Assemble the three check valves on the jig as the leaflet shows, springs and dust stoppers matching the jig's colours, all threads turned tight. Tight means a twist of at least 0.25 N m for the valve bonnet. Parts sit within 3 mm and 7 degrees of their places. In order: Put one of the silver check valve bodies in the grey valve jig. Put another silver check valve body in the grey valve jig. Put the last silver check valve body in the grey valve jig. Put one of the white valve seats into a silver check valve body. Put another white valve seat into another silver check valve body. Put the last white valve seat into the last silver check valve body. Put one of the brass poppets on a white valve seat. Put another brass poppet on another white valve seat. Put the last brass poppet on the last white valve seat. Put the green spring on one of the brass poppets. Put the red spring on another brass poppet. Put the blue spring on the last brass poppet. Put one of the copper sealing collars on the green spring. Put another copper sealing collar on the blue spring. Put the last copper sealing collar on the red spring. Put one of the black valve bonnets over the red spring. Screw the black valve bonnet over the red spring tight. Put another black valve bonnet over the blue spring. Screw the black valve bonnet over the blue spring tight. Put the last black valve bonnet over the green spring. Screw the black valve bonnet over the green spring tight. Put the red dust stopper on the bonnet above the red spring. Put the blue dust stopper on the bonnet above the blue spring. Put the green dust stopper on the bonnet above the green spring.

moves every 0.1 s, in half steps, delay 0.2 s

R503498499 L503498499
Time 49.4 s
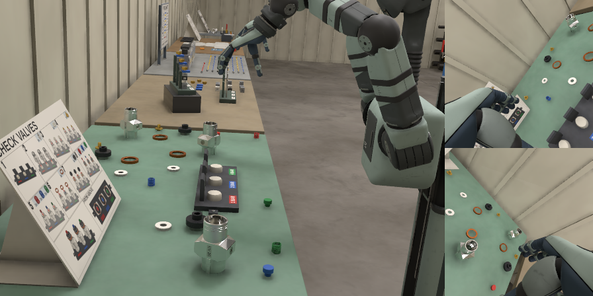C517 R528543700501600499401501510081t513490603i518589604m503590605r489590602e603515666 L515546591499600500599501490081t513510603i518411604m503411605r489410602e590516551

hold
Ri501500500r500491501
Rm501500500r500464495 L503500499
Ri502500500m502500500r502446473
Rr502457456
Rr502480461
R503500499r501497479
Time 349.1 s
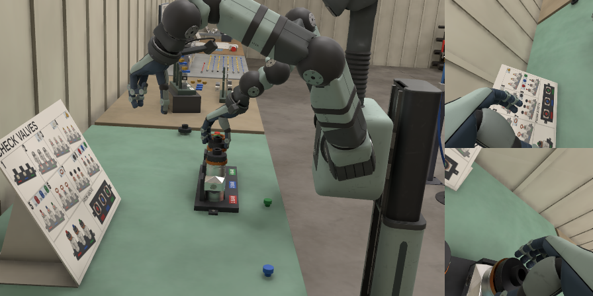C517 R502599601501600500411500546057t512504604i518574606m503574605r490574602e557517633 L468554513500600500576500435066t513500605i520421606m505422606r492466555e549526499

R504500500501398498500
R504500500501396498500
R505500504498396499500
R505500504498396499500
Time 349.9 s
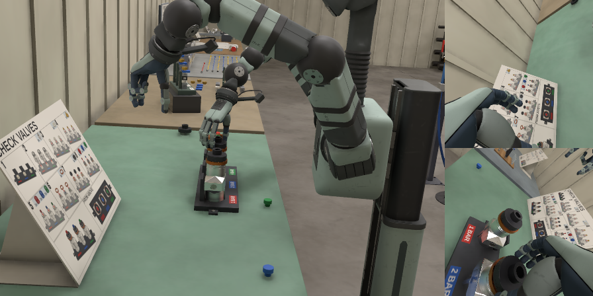C517 R503599602501600500454500411057t512504604i518574606m503574605r490574602e554530678 L468554513500600500576500435066t513500605i520421606m505422606r492466555e549526498

R503500503500394500500
R503500503500396500500
R503498503500396500500
R503498503500396500500
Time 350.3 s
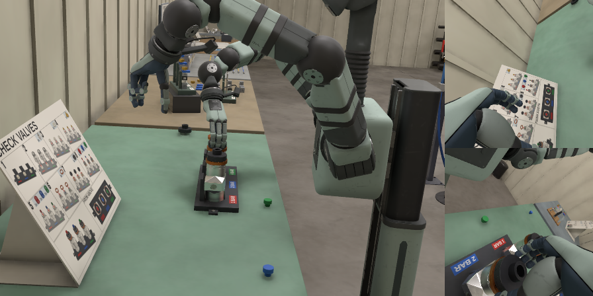C517 R503599603500600500532500405057t512504604i518574606m503574605r490574602e545534675 L468554513500600500576500435066t513500605i520421606m505422606r492466555e549526498

R503500503500396500500
R503500503500396500500
R502498505501404498500
R503498503503440499500
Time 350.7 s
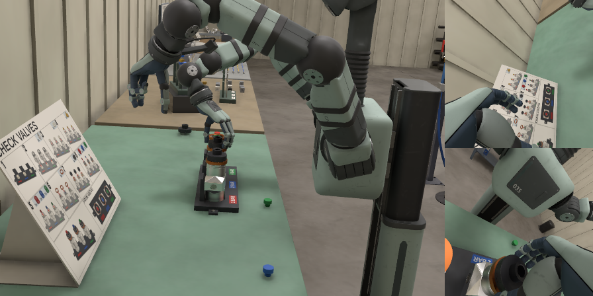C517 R503599603500600499590500456057t512504604i518574606m503574605r490574602e538531655 L468554513500600500576500435066t513500605i520421606m505422606r492466555e549526498

hold
hold
R502500505
hold
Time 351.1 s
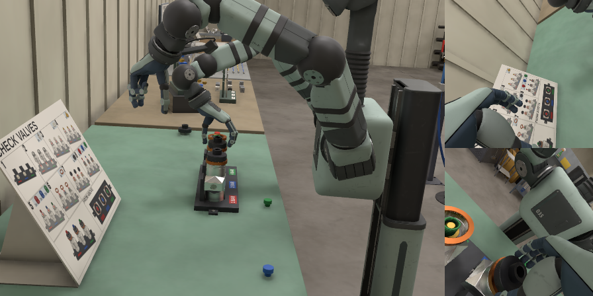C517 R503599603500600501600500492057t512504604i518574606m503574605r490574602e538530640 L468554513500600500576500435066t513500605i520421606m505422606r492466555e549526498

hold
hold
R503500499
hold
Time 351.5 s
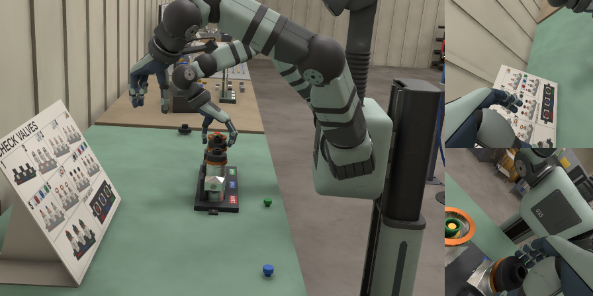C517 R503599603501600501600500491057t512504604i518574606m503574605r490574602e538530640 L468554513500600500576500435066t513500605i520421606m505422606r492466555e549526498

hold
hold
Rt501504500i500497500m500496500r500496500
Rt501505500i500496500m500495500r500495500
Rt501505500i500496500m500495500r500495500
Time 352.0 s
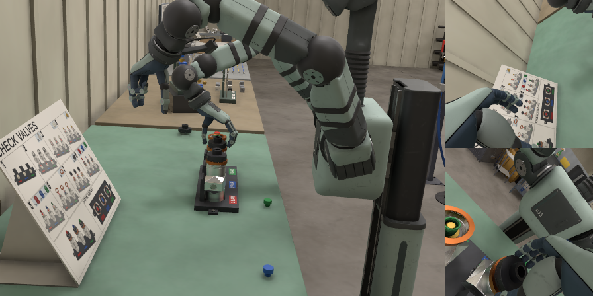C517 R503599603501600501600500491057t512504604i518574606m503574605r490574602e538530640 L468554513500600500576500435066t513500605i520421606m505422606r492466555e549526498

Rt500505500i500496500m500495500r500495500
Rt500505500i500495500m501500500r500495500
Rt500499500i500499500m500501500r500495500
Rt500504500i499499500m500499500r500498500
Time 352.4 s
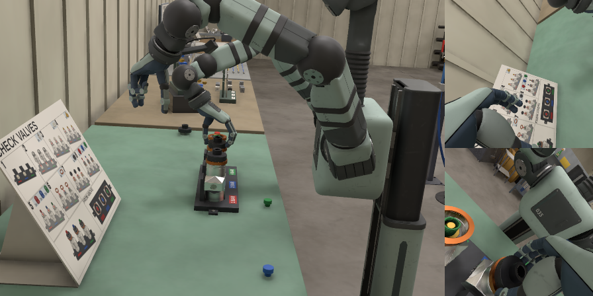C517 R503599603501600501600500491048t513509604i518569606m503569605r490567602e538530640 L468554513500600500576500435066t513500605i520421606m505422606r492466555e549526498

Rt500509500i499496500m500497500
Rt501513499i499494500m500496500
hold
R504500502497522501500i500493499m500495499r500499500
R505500502499566502500
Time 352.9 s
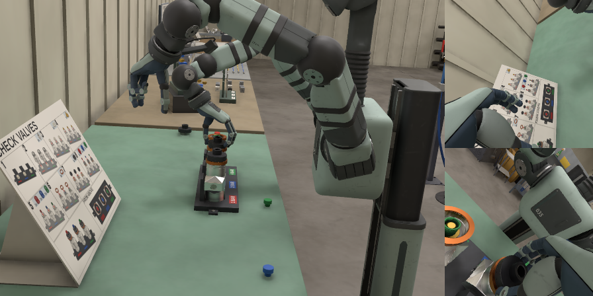C517 R503599603500600501600500491046t513511605i517569606m503570605r490564602e538530640 L468554513500600500576500435066t513500605i520421606m505422606r492466555e549526498

R505500502500594500500
R504500502500602500500
R503500499500604500500e516522608
R503500497500604500500
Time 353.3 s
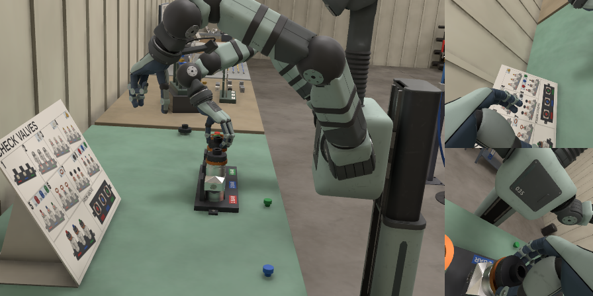C517 R503599603500600500582500443046t512511605i518568605m503569605r490564602e538531653 L468554513500600500576500435066t513500605i520421606m505422606r492466555e549526498

R503500499499604502500
R501500498499604502500
R499500497500604500500
R499500497500604500500
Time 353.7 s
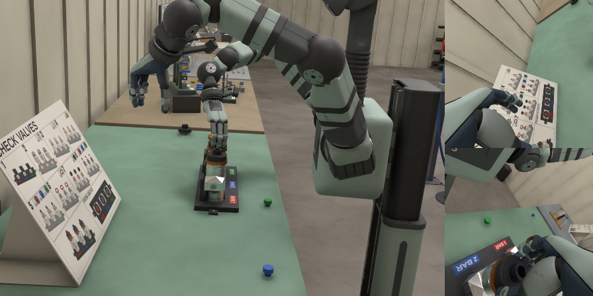C517 R504599602500600500517500401046t513511605i518568605m503569605r490564602e544534674 L468554513500600500576500435066t513500605i520421606m505422606r492466555e549526498

R499500497499604502500e529478500
R496500498499604502500
R496500498499604502500
R496498498501604503500
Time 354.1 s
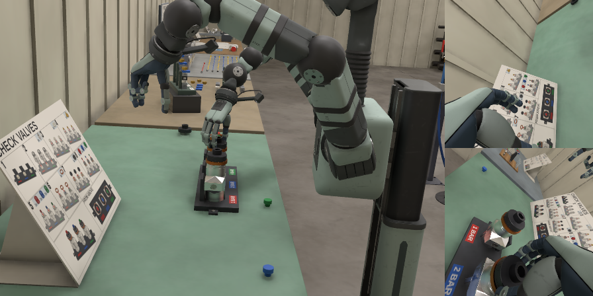C517 R503599602501600500442501419046t513510605i518568605m503569605r490564602e552531680 L468554513500600500576500435066t513500605i520421606m505422606r492466555e549526498

R496498498500604500500t499512499
R496498498499604502500e507460376
R497498501499606502500
R497498503499606502500
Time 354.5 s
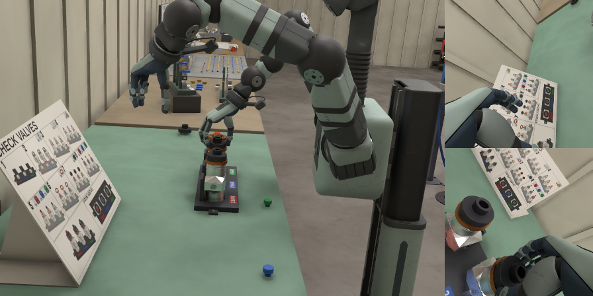C517 R503599601501600500401501484046t512510605i518568605m503569605r490564602e556520662 L468554513500600500576500435066t513500605i520421606m505422606r492466555e549526498

R498498504499604502500
R501498503499604502500
R501500503499582502500t501506500i500498500m500498500
R502500501500540500500t501500500i500499500m500499500
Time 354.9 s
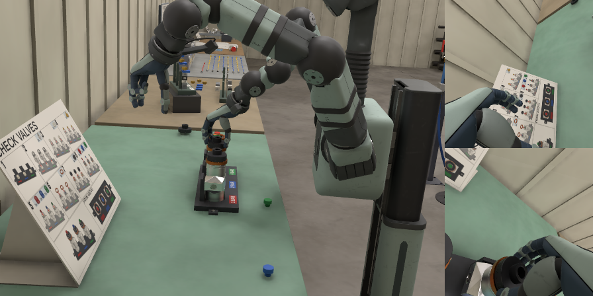C517 R502599602500600500419500559046t511510605i518567605m503569605r490564602e557517635 L468554513500600500576500435066t513500605i520421606m505422606r492466555e549526499

Rt501499500i500501500m500501500r500501500
R503498503498502499500
Rt501500500i500502500m500502500r500502500
Rt501500500i500502500r500502500
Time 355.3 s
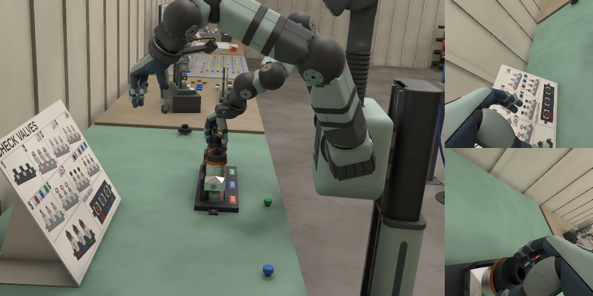C517 R502599602500600500438500578049t510507605i518568605m503569605r490564602e555520624 L468554513500600500576500435066t513500605i520421606m505422606r492466555e549526499

Rt501496500i500505500m500505500r500505500
Rt501495500m500503500
Rt501497500i500504500r500504500
Rt501500500r500506500
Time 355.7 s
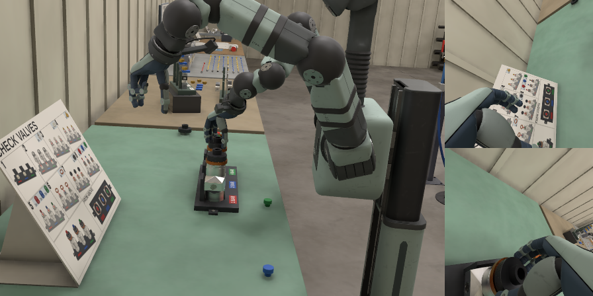C517 R502599602500600500438500579054t511505605i518571605m503573605r490568602e555520624 L468554513500600500576500435066t513500605i520421606m505422606r492466555e549526499

hold
Rt501501500m500501500
hold
hold
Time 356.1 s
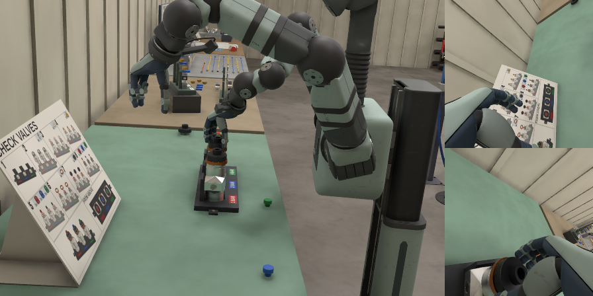C517 R502599602500600500438500579057t512504605i518574605m503574605r490574602e555520624 L468554513500600500576500435066t513500605i520421606m505422606r492466555e549526499

hold
hold
R502500505
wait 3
R502498501500454500500
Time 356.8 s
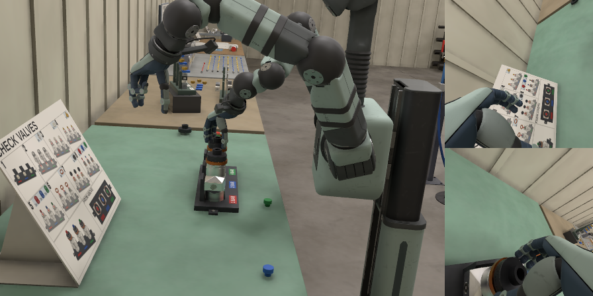C517 R502599602500600500438500579057t512504605i518574605m503574605r490574602e555520624 L468554513500600500576500435066t513500605i520421606m505422606r492466555e549526499

R503496499500408500500e510478592
R506496501500392500500
R506498501500392500500
R504498500498392499500
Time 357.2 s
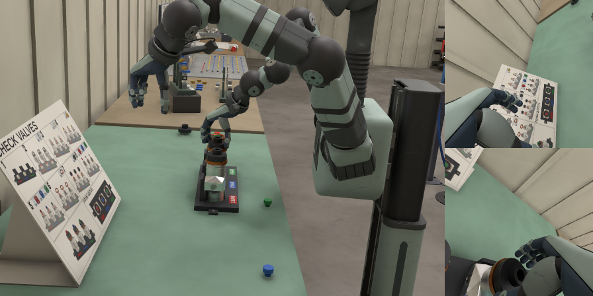C517 R502599601501600500410500544058t512504605i518574605m503574605r490574602e557517634 L468554513500600500576500435066t513500605i520421606m505422606r492466555e549526499

R504500500499392497500e484536635
R506500501501392498500
R505500502500392500500
R505500504500392500500
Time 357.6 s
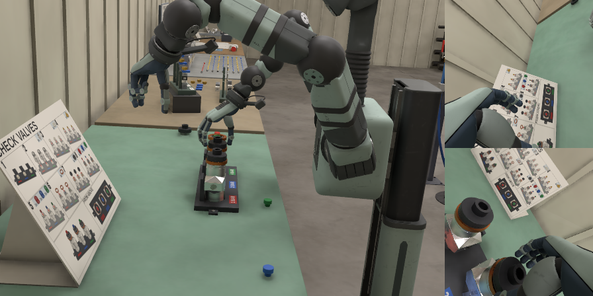C517 R503599601501600500407501464058t512504605i518574605m503574605r490574602e557520662 L468554513500600500576500435066t513500605i520421606m505422606r492466555e549526498

R505500504500392500500e470556552
R503500503500392500500
R503500503498390499500
R503500503500390500500
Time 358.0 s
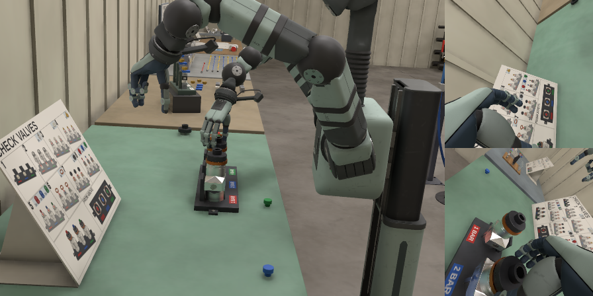C517 R503599602500600500462500407058t512504605i518574605m503574605r490574602e552532680 L468554513500600500576500435066t513500605i520421606m505422606r492466555e549526498

R503498503500392500500
R503498503500392500500
R503500503500400500500
R503500503501438498500
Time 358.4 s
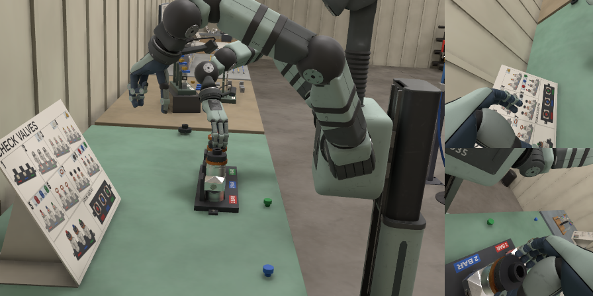C517 R503599603500600500543500410058t512504605i518574605m503574605r490574602e544534673 L468554513500600500576500435066t513500605i520421606m505422606r492466555e549526498

R504498502501478498500
hold
hold
R503500503t500502500i500499500m500498500r500499500
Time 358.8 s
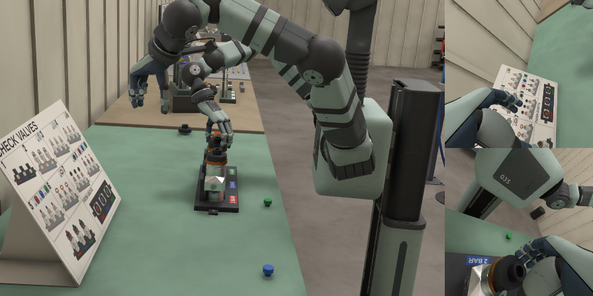C517 R503599603501600500574499433058t512504605i518574605m503574605r490574602e539532660 L468554513500600500576500435066t513500605i520421606m505422606r492466555e549526498

R504500502499500502500t500504500i500498500m500499500r500496500
R504500502t501508500i499495500m500498500r500494500
Rt500502500i500497500m500497500r500498500
Rt500503500i500495500m500495500r500496500
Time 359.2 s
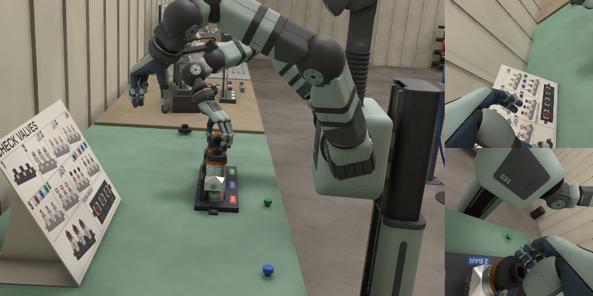C517 R503599603500600500574500433054t512507605i518573605m503573605r490572602e539532661 L468554513500600500576500435066t513500605i520421606m505422606r492466555e549526498

Rt500499500i500495500m500495500r500495500
Ri500495500m500495500
Rt500503500i500499500m501500500r500497500
Rt501509500i500498500m500500499
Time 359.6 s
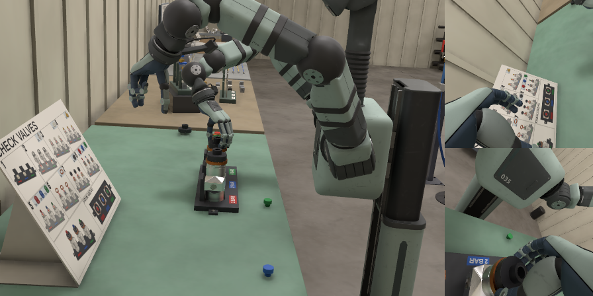C517 R504599603500600500574500433048t513508605i518568605m503569605r490566602e539532661 L468554513500600500576500435066t513500605i520421606m505422606r492466555e549526498

Rt501514499i500496500m500499500
Ri500494500m500497500
R504500502500504500500i499492499m500495499r500498500
R504502500500518500500m500494499
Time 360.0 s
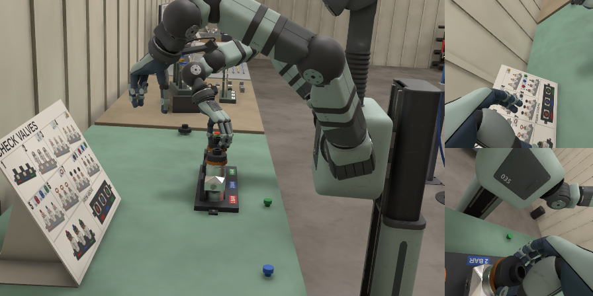C517 R503599603500600500574500432046t513511605i518569606m503570605r490565602e539532661 L468554513500600500576500435066t513500605i520421606m505422606r492466555e549526498

R504502502500528500500
R503502503500522500500
hold
hold
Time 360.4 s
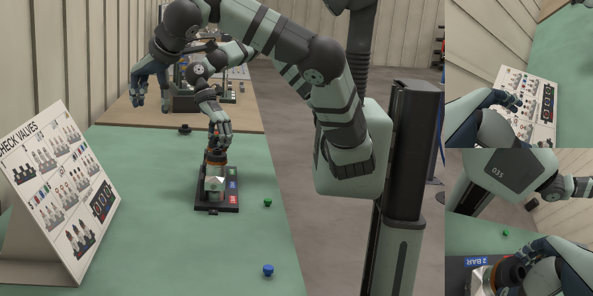C517 R504599603500600500564500423045t511510605i518568605m503569605r490564602e540533664 L468554513500600500576500435066t513500605i520421606m505422606r492466555e549526498

Rt504516498i500491499
R501502503499502502500t505528494i500485498m500491499r500497500
R502502501499510502500t506538488i499478495m500488497r500495499
R502504501500518500500m500487497
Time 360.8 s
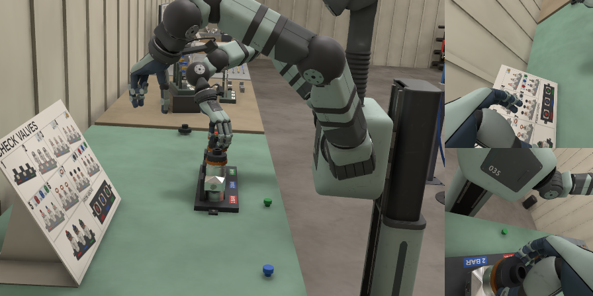C517 R504599603500600500562500422045t511511605i518568605m503569605r490564602e540533665 L468554513500600500576500435066t513500605i520421606m505422606r492466555e549526498

R502504501500524500500t505539487i498477495m501486497r500495499
R502504501500524500500m501486497
R502504501500514500500
hold
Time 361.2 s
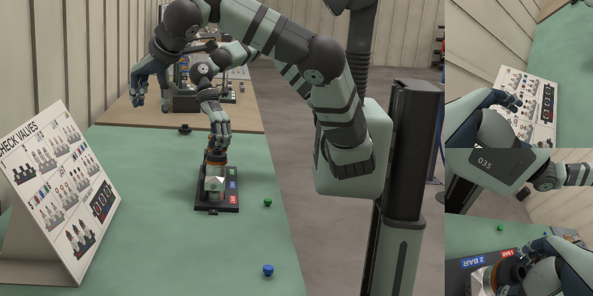C517 R504599603500600500551500414043t512512605i518567605m503569605r489563602e542533668 L468554513500600500576500435066t513500605i520421606m505422606r492466555e549526498

hold
R500504500500510500500
R500504500500518500500e500510515
R499504502500518500500
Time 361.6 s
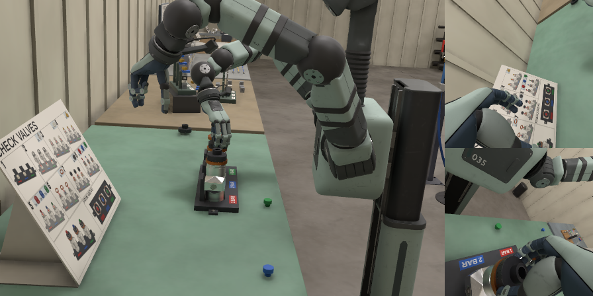C517 R504599603500600500548500412043t512511605i518567605m503568605r489563602e542533670 L468554513500600500576500435066t513500605i520421606m505422606r492466555e549526498

R499504502500518500500
hold
hold
Rt508539486
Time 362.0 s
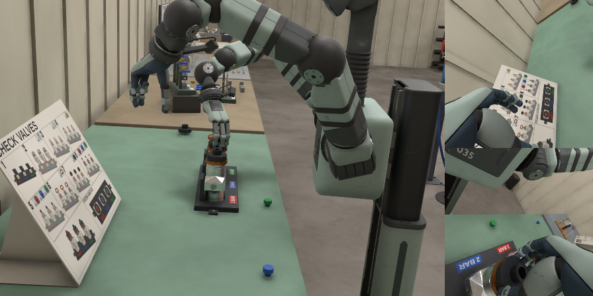C517 R504599603500600500537500407043t511512605i518567605m504569605r489563602e543534673 L468554513500600500576500435066t513500605i520421606m505422606r492466555e549526498

hold
R500504500500504500500
R500504500500508500500
R499504502500512500500
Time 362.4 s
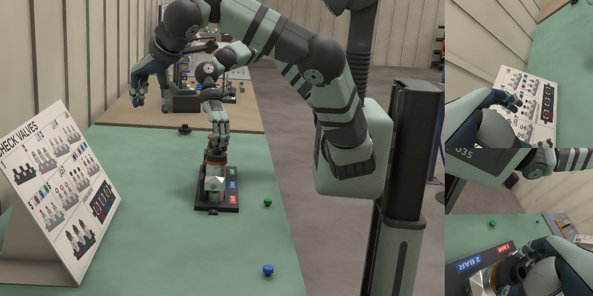C517 R504599603500600500536500407043t512512605i519567605m504569605r489563602e543534673 L468554513500600500576500435066t513500605i520421606m505422606r492466555e549526498

R499504502500510500500
hold
hold
R502500501500500500500
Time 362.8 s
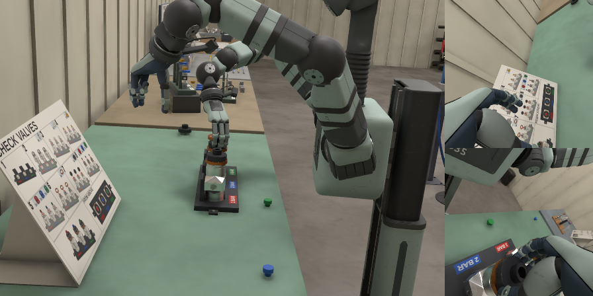C517 R504599603500600500532500405044t511512604i518567605m504569605r489563602e544535674 L468554513500600500576500435066t513500605i520421606m505422606r492466555e549526498

hold
Rt509539486i498477494m499486497r501495499
hold
R502498501500500500500
hold
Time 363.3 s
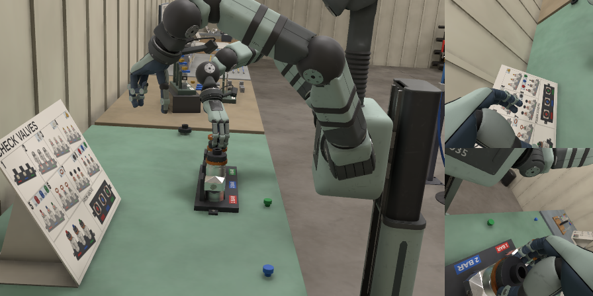C517 R504599602500600500533500406044t511512604i518567605m503569605r489562602e544534674 L468554513500600500576500435066t513500605i520421606m505422606r492466555e549526498

R502500501
hold
Rt506529493i499483497m500490498r501497500
Rt502509500i500495500m500497500r500499500
Rt500499500i500501500m500501500r500501500
hold
Rt501500500i499501500m500501500r500501500
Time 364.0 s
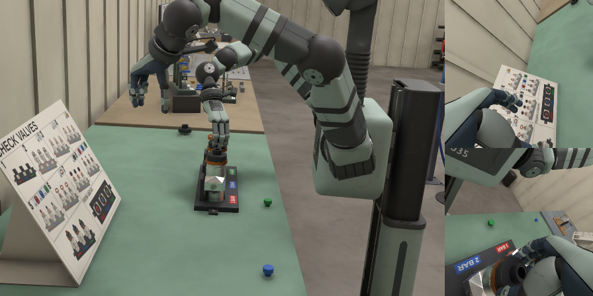C517 R504599602500600500534500406046t511510605i518567606m503569605r489562602e544534674 L468554513500600500576500435066t513500605i520421606m505422606r492466555e549526498

Rt501500500i500501500m500501500r500501500
Rt501498500i500503500m500503500r500504500
Rt501494499i500507500m500507500r500509500
Rt501493500i500507500m500507500r500510500
Rt501496500i500504500m500504500
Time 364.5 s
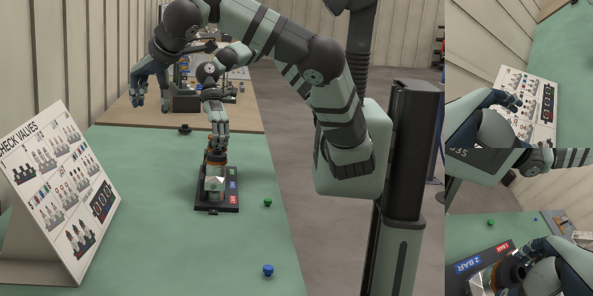C517 R504599602500600500533500406051t512508605i518571606m503572605r489566602e544534674 L468554513500600500576500435066t513500605i520421606m505422606r492466555e549526498

Rt501500500i500500499m501500500
Rt500502500i500498500m501498500
hold
Rm500498500
hold
Rt500499500i500501500m500501500r500502500
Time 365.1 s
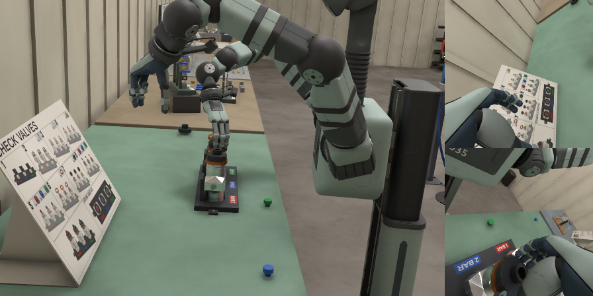C517 R504599602500600500533500406058t513504604i518574606m504575605r489574602e544534674 L468554513500600500576500435066t513500605i520421606m505422606r492466555e549526498

Rm500501500
R502496501
R501482503499504502500i500501500
R499466508499510502500
R494448532500520500500
R490442563500532500500t500499500i500501500m500501500r500501500
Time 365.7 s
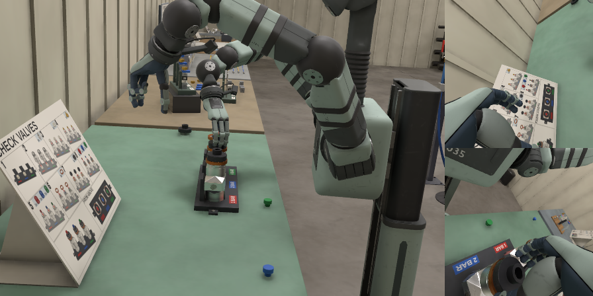C517 R504596603500600500531500405060t513503604i518575606m504576605r489576602e544534674 L468554513500600500576500435066t513500605i520421606m505422606r492466555e549526498

R483462593500540500500
R478488613500544500500
R473504619500546500500
R474510618500546500500
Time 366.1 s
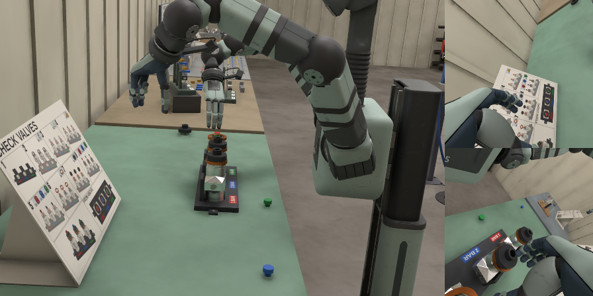C517 R500587618500600500506500400061t513503604i518576606m504576605r489577602e554532682 L468554513500600500576500435066t513500605i520421606m505422606r492466555e549526498

R475514616500546500500e537524545
R475518616502546501500e532526541
R475520616502548501500
R476520614502546501500
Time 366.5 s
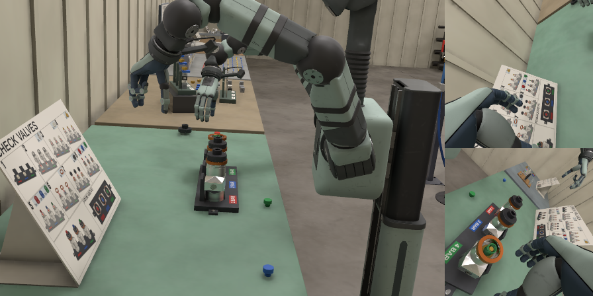C517 R494590644500600499470499405061t513503604i518576606m504576605r489577602e564536693 L468554513500600500576500435066t513500605i520421606m505422606r492466555e549526498

R476520614502546501500
R476522614500546500500
R476524614500546500500
R476524614502546501500
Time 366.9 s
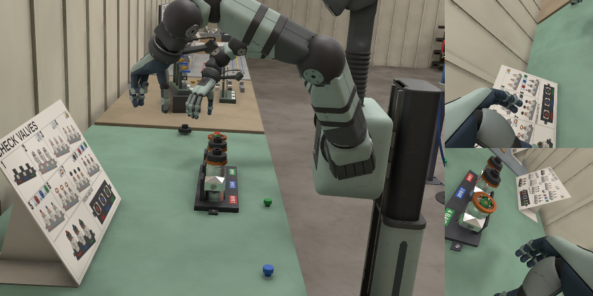C517 R489595670500600499439499421061t513503604i518576606m504576605r489577602e571541700 L468554513500600500576500435066t513500605i520421606m505422606r492466555e549526498

R476524614502548501500
R476526614500548500500
R475526611500546500500
R475528611502546501500e474524504
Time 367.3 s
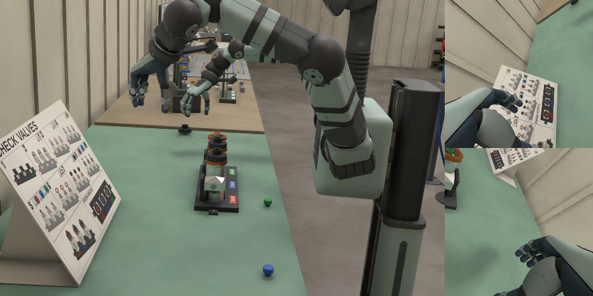C517 R483601695500600499415499448061t513503604i518576606m504576605r489577602e572546703 L468554513500600500576500435066t513500605i520421606m505422606r492466555e549526498

R475528611502546501500e468526503
R477530610502546501500e459526499
R477534606502546501500
R478536595502542501500
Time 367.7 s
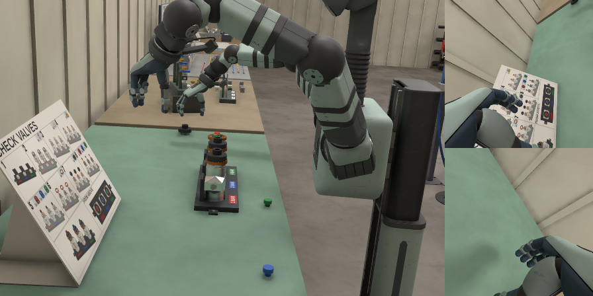C517 R477607721500600499402500481061t513503604i518576606m504576605r489577602e567551704 L468554513500600500576500435066t513500605i520421606m505422606r492466555e549526498

R483532567502532501500
R491526535502520501500
R499514513
R502502501499502502500
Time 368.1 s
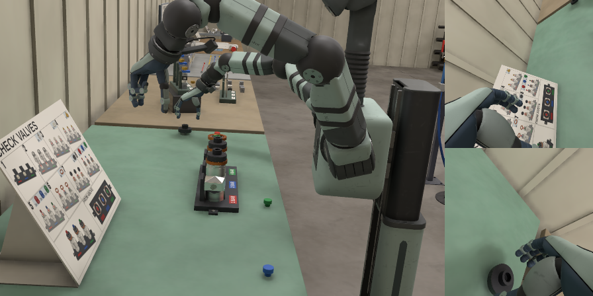C517 R473615739500600500400500509061t513503604i518576606m504576605r489577602e558557703 L468554514500600500576500435066t513500605i520421606m505422606r492466555e549526498

hold
hold
hold
hold
R502498496
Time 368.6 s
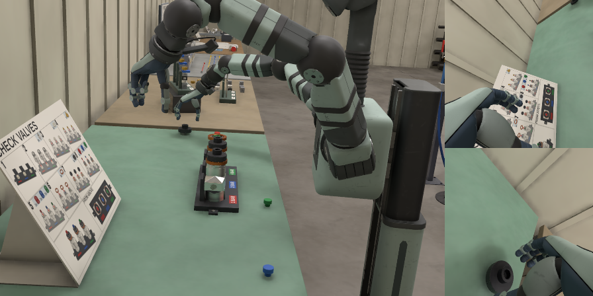C517 R473617740499600499401500511061t513503604i518576606m504576605r489577602e557558704 L468554513500600500576500435066t513500605i520421606m505422606r492466555e549526498

R501496494
hold
hold
hold
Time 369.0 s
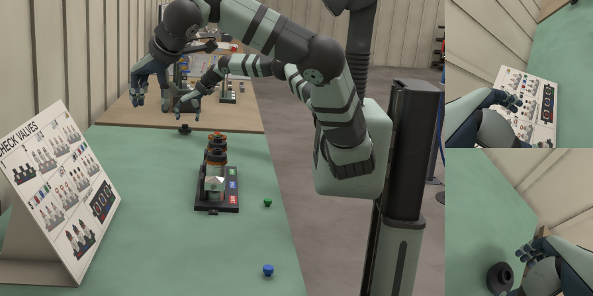C517 R472616739499600499401499511061t513503604i518576606m504576605r489577602e557558703 L468554513500600500576500435066t513500605i520421606m505422606r492466555e549526498

R497508501
R493522506503500499500
R490536507
R489544506
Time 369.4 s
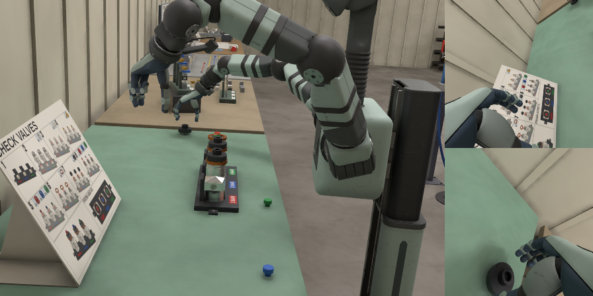C517 R472618740500600500401500511061t513503604i518576606m504576605r489577602e557558703 L468554513500600500576500435066t513500605i520421606m505422606r492466555e549526498

R494538504500500500500
R500526500
R504510500
hold
